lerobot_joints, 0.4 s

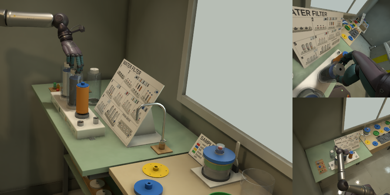R joints -56 56 -84 79 26 70 59, 592 5 234, 1 1 -100, 24 -97 -1, 34, tips 13 21 124, 23 70 125, 6 69 126, -10 42 56, -22 42 51. Torso joints 626. Base. Camera 90 -1597 744, 46 82 -35, 89 -46 8
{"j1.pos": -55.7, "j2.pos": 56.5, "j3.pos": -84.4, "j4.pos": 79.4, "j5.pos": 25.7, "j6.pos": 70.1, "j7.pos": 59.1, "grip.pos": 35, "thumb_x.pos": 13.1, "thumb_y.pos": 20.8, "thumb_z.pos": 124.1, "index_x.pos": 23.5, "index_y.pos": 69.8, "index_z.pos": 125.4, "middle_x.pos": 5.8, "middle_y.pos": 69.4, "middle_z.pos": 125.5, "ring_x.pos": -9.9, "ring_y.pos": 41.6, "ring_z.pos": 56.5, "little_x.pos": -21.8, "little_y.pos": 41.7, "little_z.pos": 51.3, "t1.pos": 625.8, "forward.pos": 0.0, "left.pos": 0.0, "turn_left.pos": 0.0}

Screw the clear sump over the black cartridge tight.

{"j1.pos": -54.2, "j2.pos": 58.1, "j3.pos": -84.5, "j4.pos": 76.3, "j5.pos": 25.1, "j6.pos": 74.6, "j7.pos": 63.9, "grip.pos": 42, "thumb_x.pos": 14.2, "thumb_y.pos": 16.3, "thumb_z.pos": 123.9, "index_x.pos": 24.0, "index_y.pos": 73.8, "index_z.pos": 125.4, "middle_x.pos": 5.5, "middle_y.pos": 73.3, "middle_z.pos": 124.7, "ring_x.pos": -9.9, "ring_y.pos": 40.8, "ring_z.pos": 56.3, "little_x.pos": -21.4, "little_y.pos": 41.7, "little_z.pos": 51.2, "t1.pos": 625.8, "forward.pos": 0.0, "left.pos": 0.0, "turn_left.pos": 0.0}
